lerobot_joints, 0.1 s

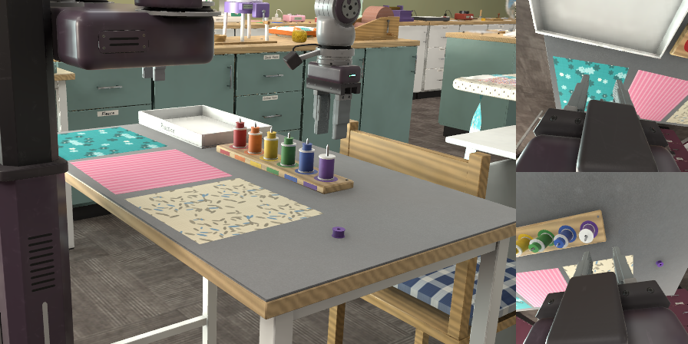R joints 4 23 49 96 1 11 -4, 375 -207 123, 0 0 -100, -1 -100 0, 40. L joints 35 22 37 109 0 12 -35, 311 363 160, 0 0 -100, -1 -100 0, 46. Torso joints 819. Base. Camera -456 -1074 378, 58 76 -28, 80 -60 3
{"right_j1.pos": 3.6, "right_j2.pos": 23.4, "right_j3.pos": 48.5, "right_j4.pos": 96.4, "right_j5.pos": 1.0, "right_j6.pos": 11.4, "right_j7.pos": -3.8, "right_grip.pos": 42, "left_j1.pos": 34.7, "left_j2.pos": 22.3, "left_j3.pos": 36.5, "left_j4.pos": 109.2, "left_j5.pos": 0.3, "left_j6.pos": 11.9, "left_j7.pos": -35.5, "left_grip.pos": 49, "t1.pos": 818.9, "forward.pos": 0.0, "left.pos": 0.0, "turn_left.pos": 0.0}

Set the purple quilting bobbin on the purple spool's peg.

{"right_j1.pos": 10.5, "right_j2.pos": 21.1, "right_j3.pos": 50.5, "right_j4.pos": 100.2, "right_j5.pos": 0.0, "right_j6.pos": 8.2, "right_j7.pos": -9.8, "right_grip.pos": 42, "left_j1.pos": 34.7, "left_j2.pos": 22.3, "left_j3.pos": 36.5, "left_j4.pos": 109.2, "left_j5.pos": 0.2, "left_j6.pos": 11.8, "left_j7.pos": -35.4, "left_grip.pos": 49, "t1.pos": 818.9, "forward.pos": 0.0, "left.pos": 0.1, "turn_left.pos": 0.0}
